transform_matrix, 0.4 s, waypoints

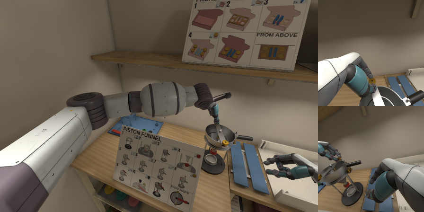R 517 -446 175, 27 71 -65, 93 -36 0, 10, tips 21 37 153, 23 80 154, 8 54 93. L 732 -253 267, -6 -46 -89, -99 11 1, 8, tips 22 -36 153, 24 -75 154, 9 -54 84. Base. Camera 138 9 696, 85 9 -52, 10 -99 0
right matrix: 0.237 0.933 0.273 0.517 0.603 -0.361 0.712 -0.446 0.762 -0.004 -0.647 0.175; gripper: 0.010; thumb: 0.021 0.037 0.153; index: 0.023 0.080 0.154; middle: 0.008 0.054 0.093
left matrix: -0.096 -0.993 -0.062 0.732 -0.883 0.114 -0.456 -0.253 0.460 0.011 -0.888 0.267; gripper: 0.008; thumb: 0.022 -0.036 0.153; index: 0.024 -0.075 0.154; middle: 0.009 -0.054 0.084
base: 0.000 0.000 0.000

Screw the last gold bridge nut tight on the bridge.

right matrix: 0.237 0.933 0.273 0.517 0.602 -0.361 0.712 -0.446 0.762 -0.004 -0.647 0.175; thumb: 0.021 0.036 0.153
left matrix: -0.491 -0.829 -0.267 0.734 -0.732 0.559 -0.389 -0.254 0.472 0.005 -0.882 0.268; gripper: 0.000; thumb: 0.022 -0.044 0.151; index: 0.025 -0.067 0.152; middle: 0.009 -0.054 0.079
